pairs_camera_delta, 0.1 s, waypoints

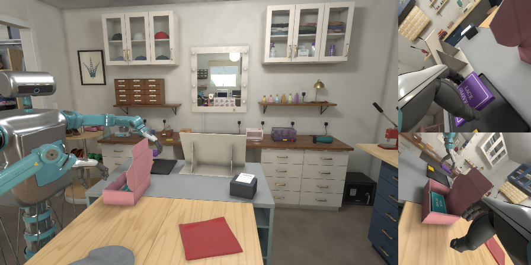R -446 210 965, 19 91 38, 71 -39 59, 60, tips 15 9 124, 21 84 125, 4 85 126. L -308 128 1478, 1 97 23, -99 -2 11, 79, tips 15 -2 125, 21 -95 126, 4 -96 125. Base. Camera 585, -1 -97 -22

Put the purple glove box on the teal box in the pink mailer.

R: position x=+0 y=+0 z=+0 grip=-1 thumb thumb_x=+0 thumb_y=+0 thumb_z=+0 index index_x=+1 index_y=+1 index_z=+0 middle middle_x=+0 middle_y=+0 middle_z=+0 | L: position x=-70 y=+23 z=-125 rotation rx=-0.2 ry=+0.1 rz=+0.3 grip=-14 thumb thumb_x=+0 thumb_y=-20 thumb_z=+0 index index_x=+0 index_y=+13 index_z=+1 middle middle_x=+0 middle_y=+8 middle_z=+0 | base forward=+0 left=-1 turn_left=+0.0
